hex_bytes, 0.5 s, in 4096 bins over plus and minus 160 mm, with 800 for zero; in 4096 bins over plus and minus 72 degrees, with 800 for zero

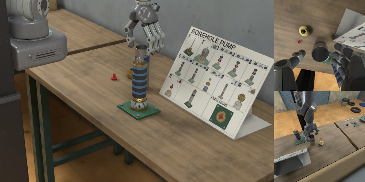R 32 618 1683, 0 100 0, 75 0 -66, 91, tips 0 -58 176, 30 56 178, 0 56 178, -30 56 178. Base. Camera 806, 1 44 90, 100 -2 0

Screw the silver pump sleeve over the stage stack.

8028048D6800800800665800800800800800800800800800800800800800800800
